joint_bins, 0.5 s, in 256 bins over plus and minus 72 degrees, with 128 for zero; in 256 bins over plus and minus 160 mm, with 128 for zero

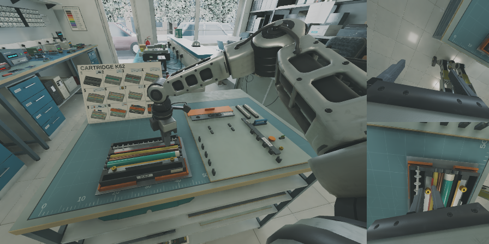R joints 112 25 -126 91 112 -65 140, 477 -129 64, 0 0 -100, -100 -9 1, 20. L joints 2 112 10 113 115 -92 25, 333 390 220, 0 0 -100, 0 -100 0, 110. Torso joints 421. Base. Head -25 37. Camera 119 -37 429, 72 -34 -60, -42 -91 0

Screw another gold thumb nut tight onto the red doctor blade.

122 132 138 128 120 122 26 46 128 128 128 128 128 128 128 255 128 128 128 128 128 128
